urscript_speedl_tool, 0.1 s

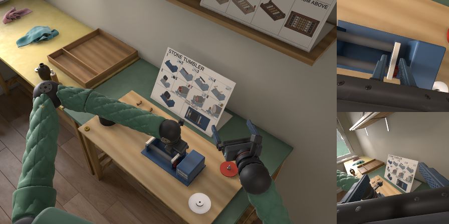R 205 801 663, -18 7 98, 98 -2 18, 110. L 38 1148 807, 18 96 21, 78 0 -63, 27. Base. Camera 1248, 0 74 67, 100 0 0

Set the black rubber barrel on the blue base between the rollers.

speedl(in_tool([0.000, 0.000, 0.000, 0.00, 0.00, 0.00]), a=5) # right
rq_move(0) # right
speedl(in_tool([0.013, -0.120, -0.087, 0.22, 0.38, -0.27]), a=5) # left
rq_move(192) # left
set_base([0.000, 0.000, 0.00])
